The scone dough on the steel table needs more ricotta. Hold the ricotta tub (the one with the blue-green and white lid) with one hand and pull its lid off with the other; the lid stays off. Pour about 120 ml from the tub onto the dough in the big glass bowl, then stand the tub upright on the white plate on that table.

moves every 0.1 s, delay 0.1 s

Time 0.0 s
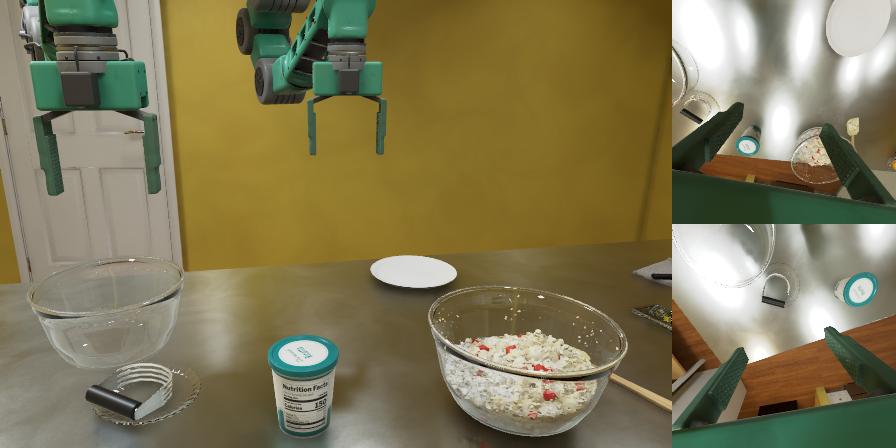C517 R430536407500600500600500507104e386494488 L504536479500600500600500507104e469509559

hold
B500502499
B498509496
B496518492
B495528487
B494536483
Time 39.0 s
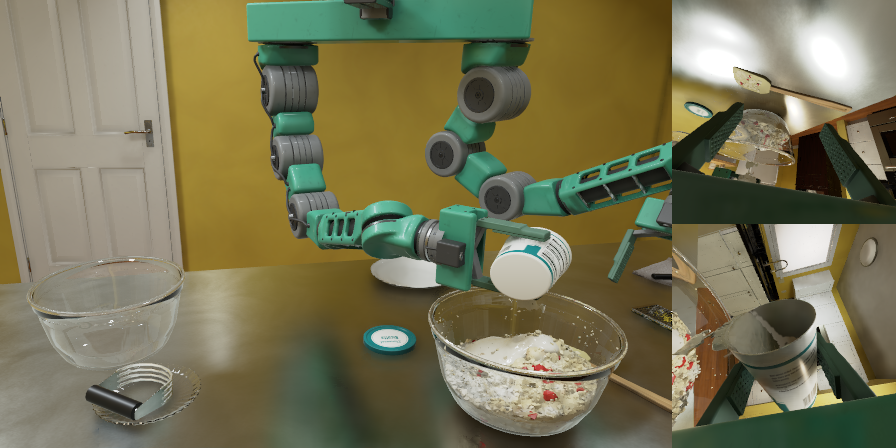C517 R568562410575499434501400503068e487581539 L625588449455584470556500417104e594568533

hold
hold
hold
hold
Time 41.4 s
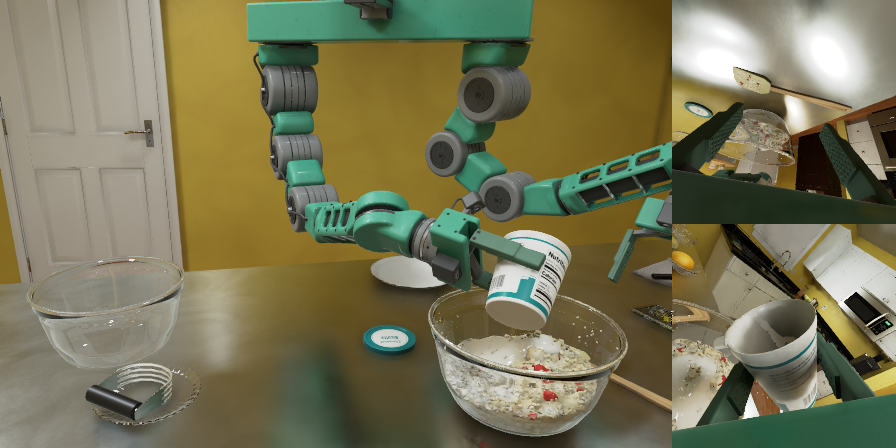C517 R566566406577514438477415453068e487575534 L625588449455584470556500417104e594568533

hold
hold
hold
hold
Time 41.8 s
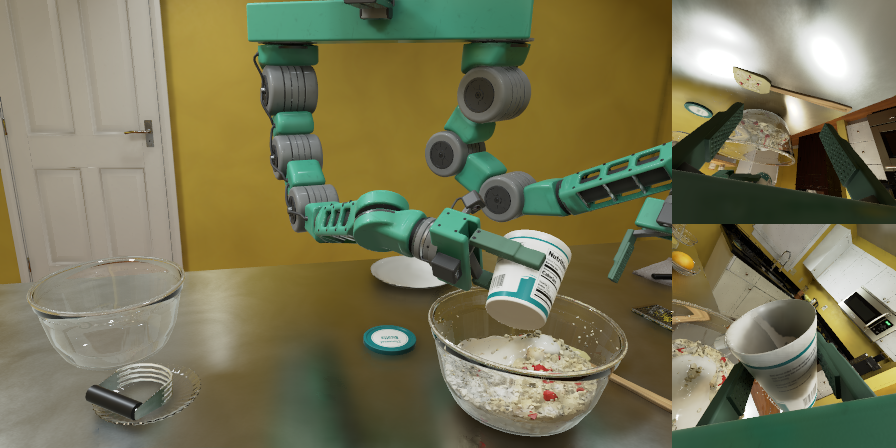C517 R566566406577514438477415453068e487575534 L625588449455584470556500417104e594568533

hold
hold
hold
hold
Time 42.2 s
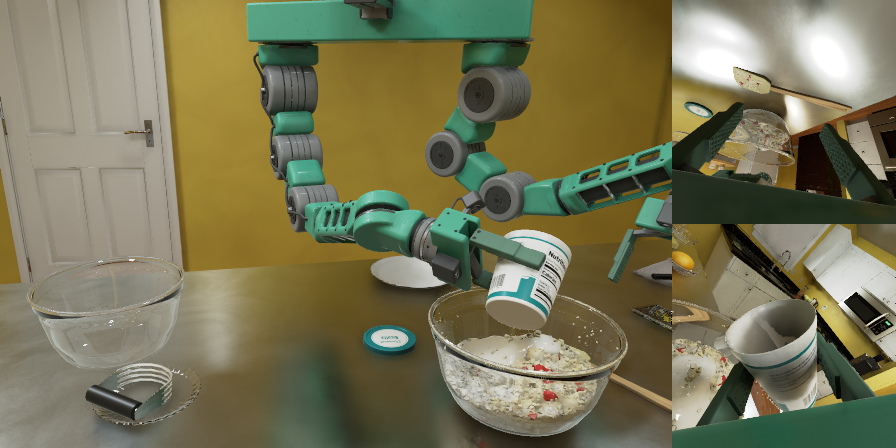C517 R566566406577514438477415453068e487575534 L625588449455584470556500417104e594568533

hold
hold
hold
hold
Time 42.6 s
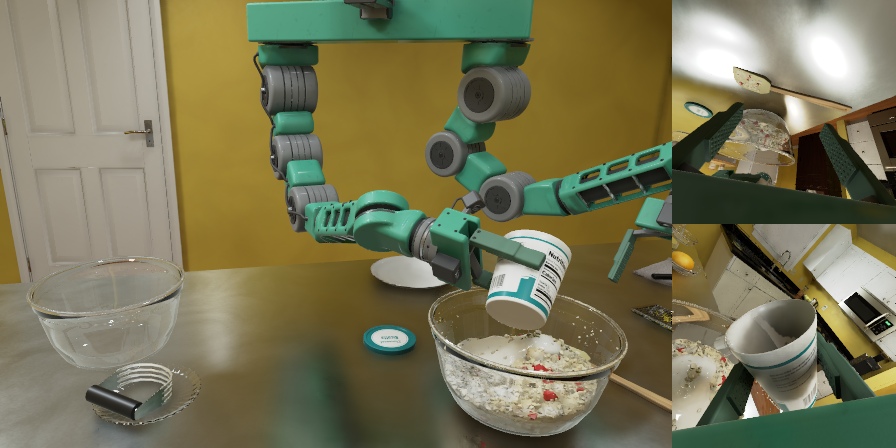C517 R566566406577514438477415453068e487575534 L625588449455584470556500417104e594568533

hold
hold
hold
hold
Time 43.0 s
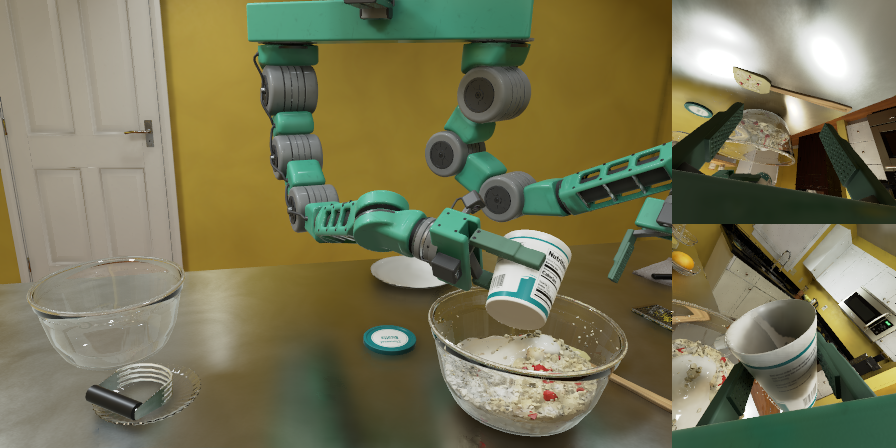C517 R566566406577514438477415453068e487575534 L625588449455584470556500417104e594568533

hold
hold
hold
hold
